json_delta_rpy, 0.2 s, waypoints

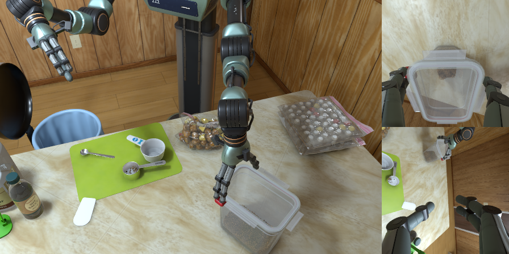R 716 -1 453, 35 77 -53, 40 39 83, 40, tips 0 -30 145, 12 28 146, -12 28 146. L 671 508 210, 8 19 -98, -93 36 -1, 126, tips 0 79 143, 12 -78 145, -12 -78 145. Camera 1221 632 974, -63 -32 -71, -45 89 0

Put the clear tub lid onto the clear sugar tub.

{"right": {"position": {"x": 0.5, "y": -0.1, "z": -0.2}, "thumb": {"thumb_x": 0.0, "thumb_y": 0.2, "thumb_z": 0.0}, "index": {"index_x": 0.0, "index_y": 0.3, "index_z": -0.3}, "middle": {"middle_x": 0.0, "middle_y": 0.1, "middle_z": -0.1}}, "left": {"position": {"x": -0.2, "y": -0.2, "z": -2.1}, "rotation": {"roll": 0.2, "pitch": 0.4, "yaw": -0.1}, "thumb": {"thumb_x": 0.0, "thumb_y": 2.5, "thumb_z": -1.5}, "index": {"index_x": 0.0, "index_y": -3.1, "index_z": -1.5}, "middle": {"middle_x": 0.0, "middle_y": -2.6, "middle_z": -1.5}}}
